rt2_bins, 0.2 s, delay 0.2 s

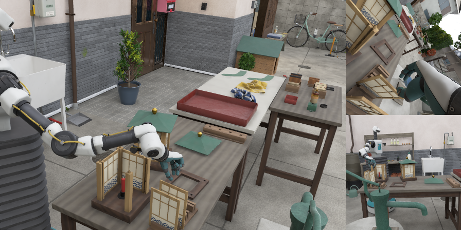R 535 -625 995, 22 -23 -95, 87 49 8, 26, tips 15 26 124, 24 68 125, 6 68 125, -10 40 66, -21 39 59. Base. Camera -142 -1511 1758, 54 74 -40, 83 -56 8

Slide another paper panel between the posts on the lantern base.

0 128 128 123 128 128 128 185 128 128 128 128 128 128 128 128 128 128 128 128 128 128 128 128 128 128
